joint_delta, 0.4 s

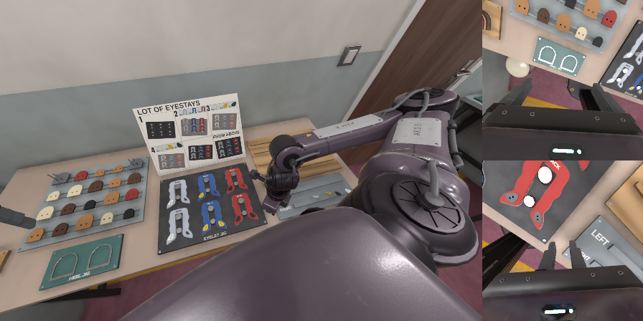R joints 88 76 -114 143 -74 -22 -54, 250 -249 58, 0 0 -100, 47 -88 0, 24. L joints -22 131 21 108 -71 34 129, 445 362 274, 0 0 -100, 0 -100 0, 110. Torso joints 798. Base. Head -31 53. Camera 118 -38 633, 51 -32 -80, -52 -85 0

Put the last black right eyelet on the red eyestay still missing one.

R508798502485507520187500 L498503501497500502499500 T499 B500500500
